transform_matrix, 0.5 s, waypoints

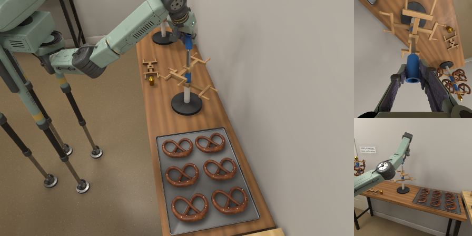R 836 -2 365, 19 50 -85, -94 35 -1, 29. Base. Camera 895 -870 871, -8 66 -74, 99 12 0
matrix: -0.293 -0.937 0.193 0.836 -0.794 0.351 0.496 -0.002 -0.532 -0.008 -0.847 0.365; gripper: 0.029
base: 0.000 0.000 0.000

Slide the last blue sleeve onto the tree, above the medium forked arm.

matrix: -0.293 -0.937 0.192 0.836 -0.794 0.350 0.497 -0.001 -0.532 -0.006 -0.846 0.318; gripper: 0.024
